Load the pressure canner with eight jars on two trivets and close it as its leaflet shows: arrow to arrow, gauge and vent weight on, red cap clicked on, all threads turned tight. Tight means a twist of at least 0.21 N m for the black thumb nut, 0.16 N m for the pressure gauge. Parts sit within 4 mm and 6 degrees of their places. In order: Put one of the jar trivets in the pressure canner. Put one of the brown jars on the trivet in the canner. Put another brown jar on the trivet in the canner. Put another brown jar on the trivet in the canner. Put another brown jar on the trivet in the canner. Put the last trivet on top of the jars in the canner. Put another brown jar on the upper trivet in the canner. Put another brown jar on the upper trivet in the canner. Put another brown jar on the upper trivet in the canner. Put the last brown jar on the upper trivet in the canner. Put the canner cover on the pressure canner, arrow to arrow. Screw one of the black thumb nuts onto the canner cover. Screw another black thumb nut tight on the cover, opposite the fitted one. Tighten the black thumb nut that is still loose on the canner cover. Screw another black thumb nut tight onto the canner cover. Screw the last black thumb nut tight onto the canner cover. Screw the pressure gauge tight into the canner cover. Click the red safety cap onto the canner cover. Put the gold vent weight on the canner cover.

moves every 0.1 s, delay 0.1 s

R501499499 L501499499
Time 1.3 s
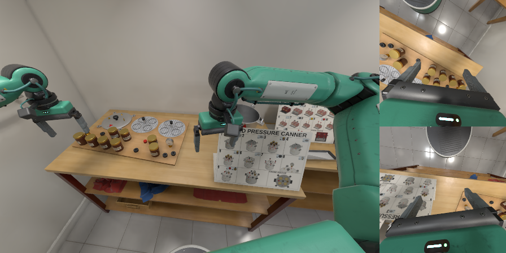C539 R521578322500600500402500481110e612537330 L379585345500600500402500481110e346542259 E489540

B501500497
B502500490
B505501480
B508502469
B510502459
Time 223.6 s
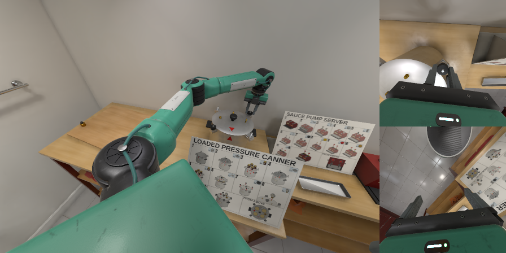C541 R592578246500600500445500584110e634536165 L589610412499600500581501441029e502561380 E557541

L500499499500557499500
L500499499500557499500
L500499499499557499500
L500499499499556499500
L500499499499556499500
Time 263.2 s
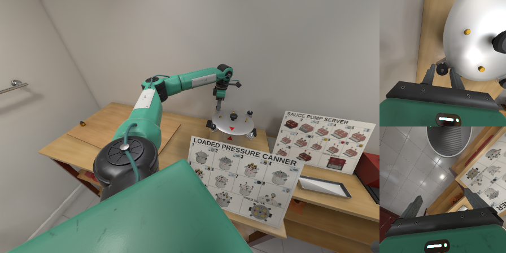C541 R592577246500600500445500584110e634536165 L544609425500600500501500400037e460561385 E557541

L500499498500440501500
L500499498500440500500
L500499499500440500500e502500500
L499499499500439500500
L500498499500439500500
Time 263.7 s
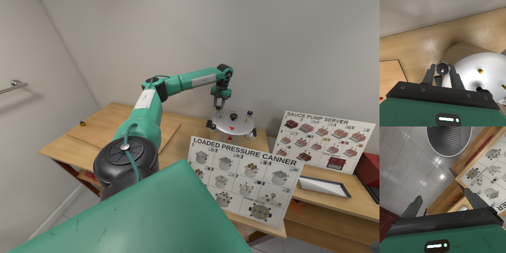C541 R592577246500600500445500584110e634536165 L544609425500600500589500455037e460562385 E557541

L500498498500439501500
L500499498500439501500
L499499499500439500500e504499501
L499498499500440500500
L499498499500440500500
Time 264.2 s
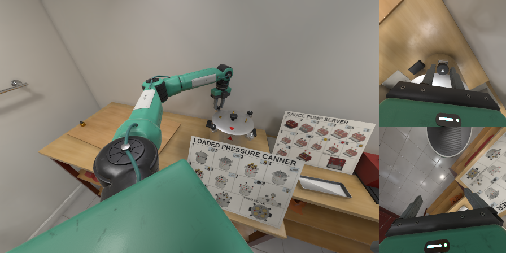C541 R592577246500600500445500584110e634536165 L544610426500600500580500561037e460562385 E557541

L499499498500439501500
L500498498500449500500
L500498498500466500500
L499499499500482500485
hold
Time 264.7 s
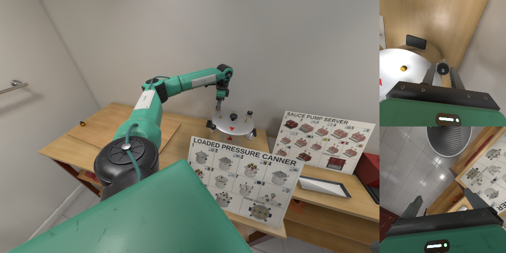C541 R592577246500600500445500584110e634536165 L544610426500600500514500599029e460563385 E557541

hold
hold
L500499498500508500492
L500499498500522500500
L500499498500537500500e502498500
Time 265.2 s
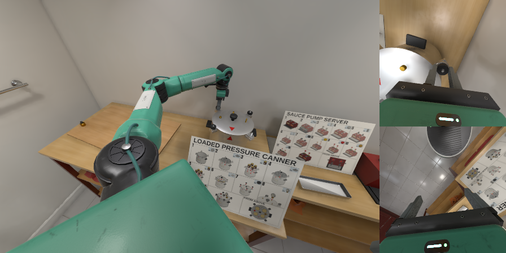C541 R592577246500600500445500584110e634536165 L544610426500600500528500596029e460563385 E557541

L500499498500550500500
L500499498500558500500
L500499498500561500500
L500499498500561500500
L500499498500561500500
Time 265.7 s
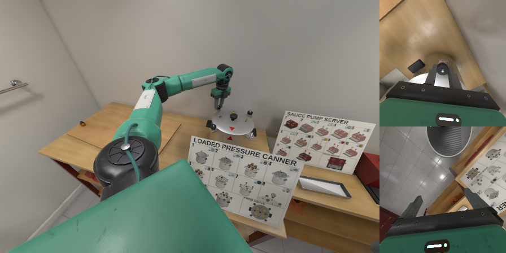C541 R592577246500600500445500584110e634536165 L544609426500600500597500526029e460562385 E557541

L500499498500560499500e501498500
L500499498500560499500
L500499498500561499500
L500499498500561499500
L500499498500561499500
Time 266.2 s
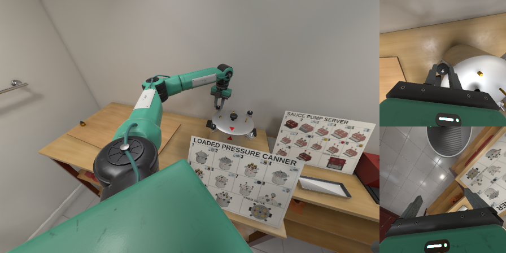C541 R592577246500600500445500584110e634536165 L544609426499600500566501425029e460562385 E557541

L500499497500560499500
L500499497500561499500e503497501
L500499497500560499500
L500499497500561500500
L500499497500561500500
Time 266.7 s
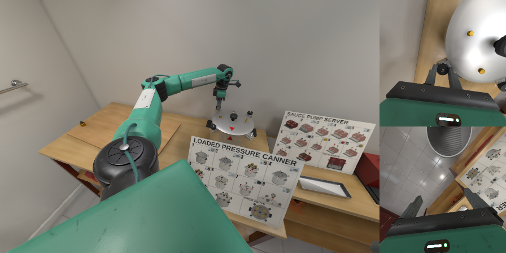C541 R592577246500600500445500584110e634536164 L544610425500600501463500407029e460561385 E557541

L500499498500561500500
L500499498500561500500
L500499498500560500500
L500499498500560500500e501496500
L500499498500561500500
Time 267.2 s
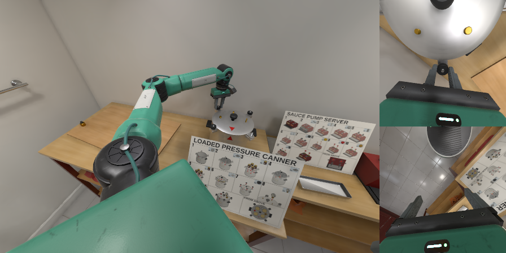C541 R592577246500600500445500584110e634536164 L544609425500600501400500492029e460561385 E557541

L500499498500561500500
L500499498500551500500
L500499498500533500500
L500499498500518500500
hold
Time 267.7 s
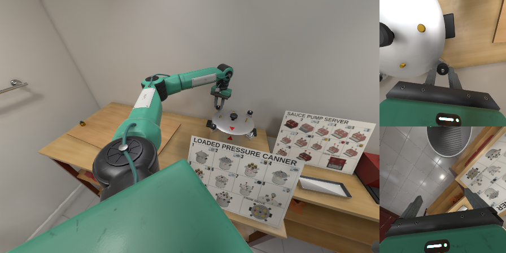C541 R592577246500600500445500584110e634535165 L544609426500600500423499563029e460560385 E557541

hold
hold
L500499498500500500510
L500499498500500500508
hold
hold
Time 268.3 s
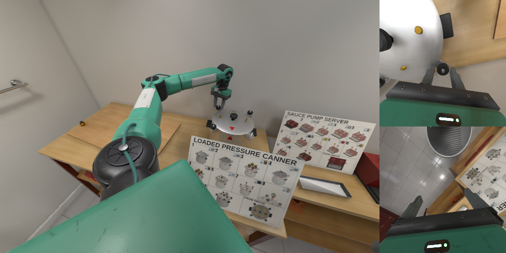C541 R592577246500600500445500584110e634535165 L544609425500600500424500565037e460560385 E557541

L499498499500491500500
L499498498500478500500
L499499498500463500500
L500499498500450500500
L500498499500442500500
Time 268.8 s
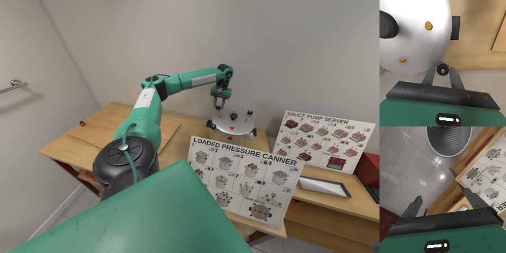C541 R592577246500600500445500584110e634535165 L544609425500600500405500531037e460561385 E557541

L500498499500439500500
L500499498500439500500e502499500
L500499498500440500500
L499498498500440500500
L499498499500439500500
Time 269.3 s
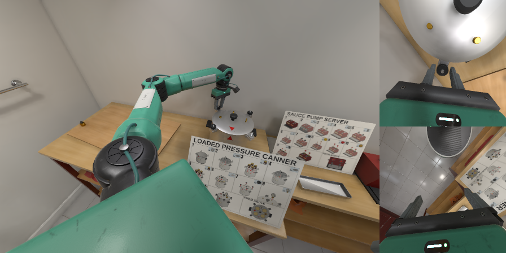C541 R592577246500600500445500584110e634536165 L544610425500600500438500422037e460561385 E557541

L500498499500439500500
L500499499500440500500
L500499498500440500500e504498501
L500499498500439500500
L500498499500439500500
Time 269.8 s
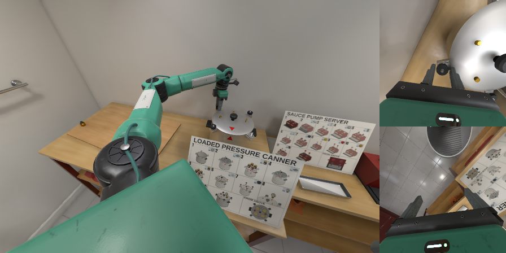C541 R592577246500600500445500584110e634536165 L544610425500600500533500405037e460561385 E557541

L499498499500439501500
L499498499500439501500
L500499498500439500500
L500499498500439500500
L499499499500440500500e504499501
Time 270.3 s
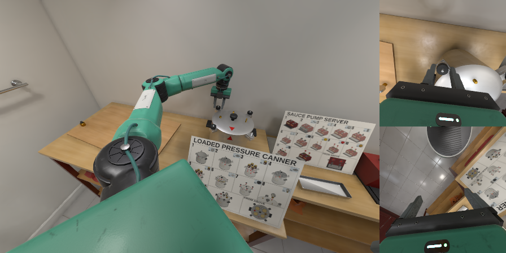C541 R592577246500600500445500584110e634536165 L544610425500600500599500488037e460562385 E557541

L499498499500440501500
L499498499500440501500
L500499498500439500500
L500499498500439500500
L499498499500449500500
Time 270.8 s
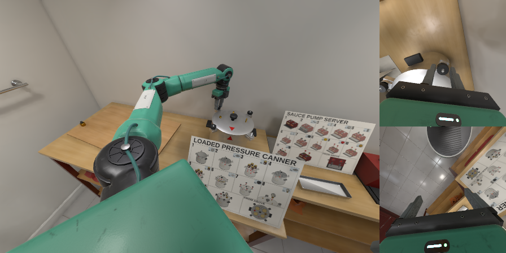C541 R592577246500600500445500584110e634536165 L544610425500600500555500584037e460563385 E557541

L500498499500467500500
L500499498500483500485
L500499498500493500500
hold
hold
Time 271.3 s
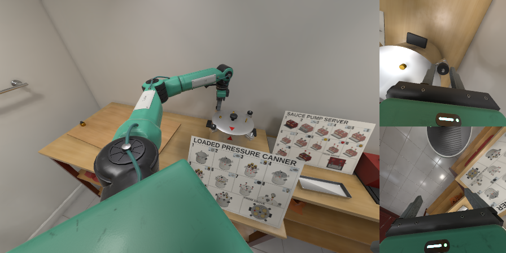C541 R592577246500600500445500584110e634536165 L544610425500600500514500599037e460563385 E557541

hold
hold
hold
hold
L499499498500508500493
L499499498500522500504e504497501
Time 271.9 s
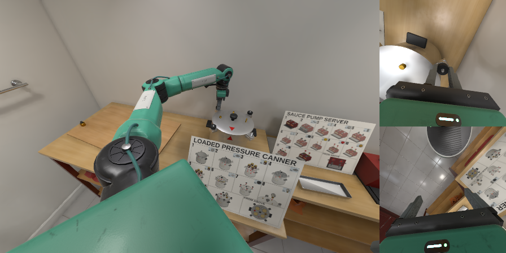C541 R592577246500600500445500584110e634536165 L544610425500600500518500598028e460563385 E557541

L499499498500536500500
L500499498500548500500
L500499498500555500500
L500499498501558500500
L500499498501557500500
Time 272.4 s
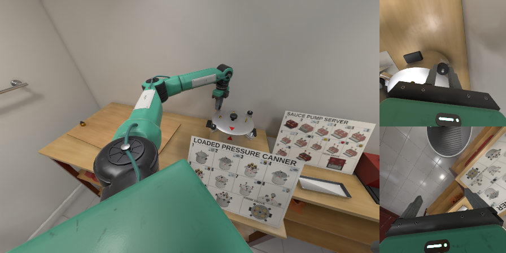C541 R592577246500600500445500584110e634536165 L544610425500600500581500559028e460562385 E557541

L500499498500557500500
L500499499500558499500e501498500
L500499499500558499500
L500499499500557499500
L501499499500557499500
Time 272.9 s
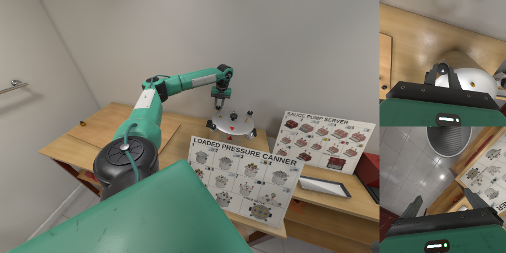C541 R592577246500600500445500584110e634536165 L544610426499600500591501459027e460562385 E557541

L501499498500557499500
L501499498500558499500
L501499498500557499500e501498500
L501499498500558499500
L501499498500558499500
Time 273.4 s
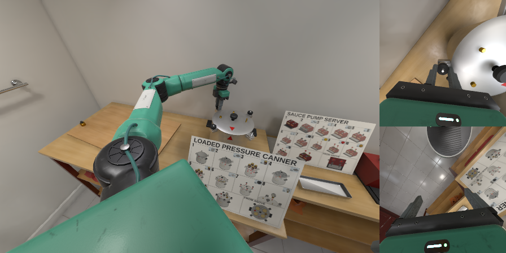C541 R592577246500600500445500584110e634536165 L544610426499600500510500401027e460561385 E557541

L501499497500558499500
L501499497499557499500
L501499497499558500500
L501499497500558500500
L500499497500559499500e503497501
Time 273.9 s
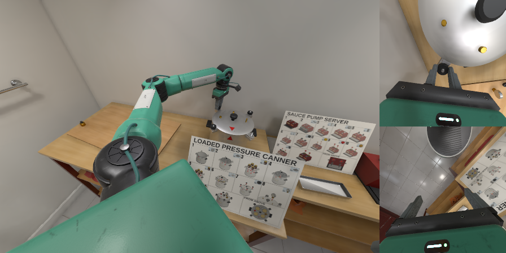C541 R592577246500600500445500584110e634536165 L544610425499600500414500450029e460562385 E557541

L499499499500559499500
L499499499500559500490
L500499499500549500500
L500499499500533500500
L500499498501519500500
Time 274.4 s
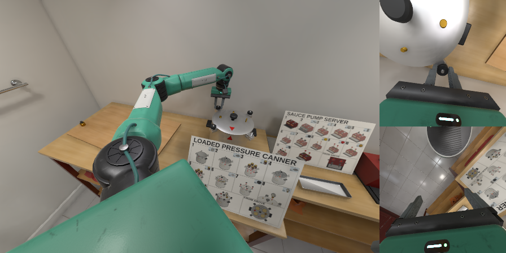C541 R592577246500600500445500584110e634536165 L544610425500600500405500532029e460561385 E557541

hold
hold
hold
L500499498500502500515
hold
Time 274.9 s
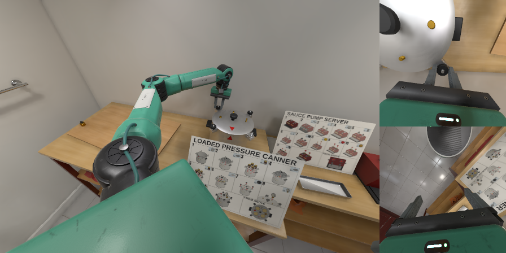C541 R592577246500600500445500584110e634535165 L544610425499600500409499542043e460561385 E557541

hold
L500498499
L499495499
L499490499
L498480498
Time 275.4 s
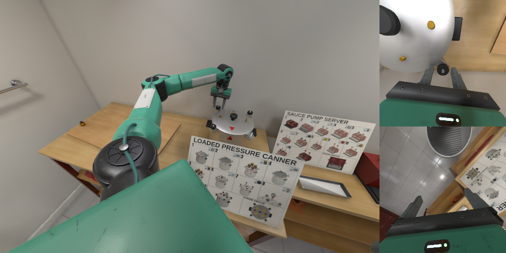C541 R592577246500600500445500584110e634535165 L544608425500600500410499543044e460561385 E557541

L496469496
L486465491500496500500
L471470483500490500500
L459480476500485500504
L454492473500483500500
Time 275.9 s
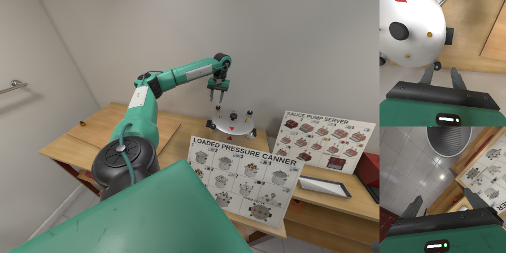C541 R592577246500600500445500584110e634536165 L531594418500600501404500528048e449557384 E557541

L452501472499482500500
L453507472499482500500
L454511472499482500500
L454515472499481501500
L455518473499482501500
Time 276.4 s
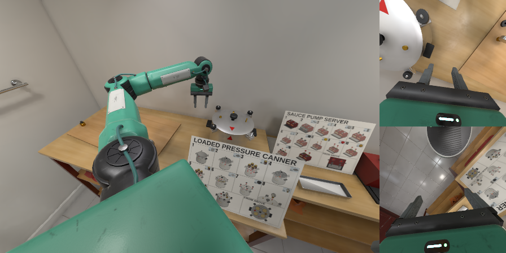C541 R592577246500600500445500584110e634536165 L507600404500600500400500495048e422557374 E557541

L456521473500482500500
L456521474500482500500e457497471
L457521474499482500500e460498470
L457522474499482500500e462498467
L457523474500482500500
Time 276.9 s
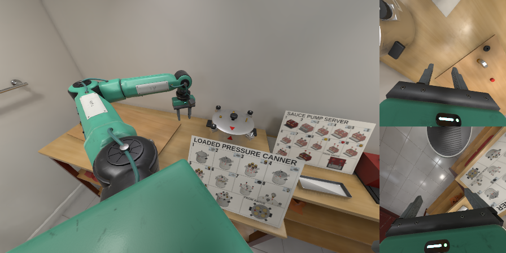C541 R592577246500600500445500584110e634536165 L486611392500600500406500466048e400555358 E557541

L457523474500482500500
L457521474500482500500
L457521475499482500500e473493461
L457522475499482500500e473494458
L458522475500482500500e476494457
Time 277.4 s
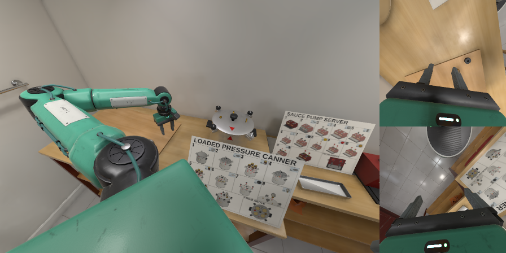C541 R592577247500600500445500584110e634536165 L464624379500600500422500437048e383552336 E557541

L458522474500482500500e479493456
L459524475500482500500e483494458
L461529477500481500500e486497462
L470533482500483500500e492501476
L482536489500485500500e497504493
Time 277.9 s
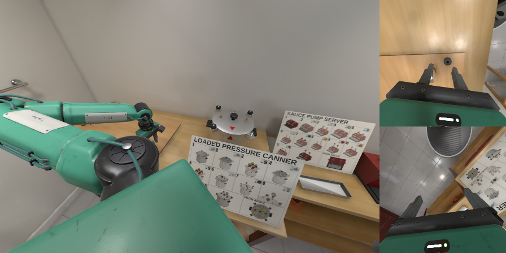C541 R592577247500600500445500584110e635536166 L443641367501600500450500414048e375549316 E557541

L491532495500488501500e500506504
L496522498500492501500e502507507
L499511499500496500500
hold
hold
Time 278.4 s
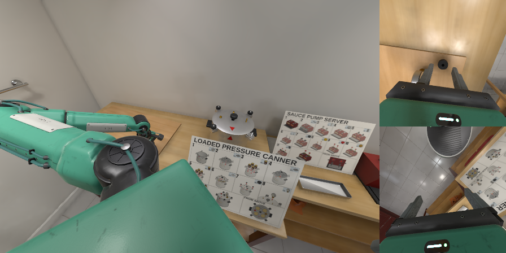C541 R592577247500600500445500584110e634536165 L441649366500600500459500409048e375552317 E557541

hold
L500499499
hold
hold
L500500499
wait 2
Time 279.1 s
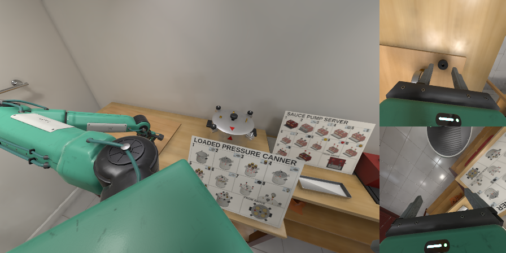C541 R592577247500600500445500584110e634536165 L442649366500600500459500409048e375552317 E557541

hold
L500502499
L500506499
L499511499
L499515499
L499513499
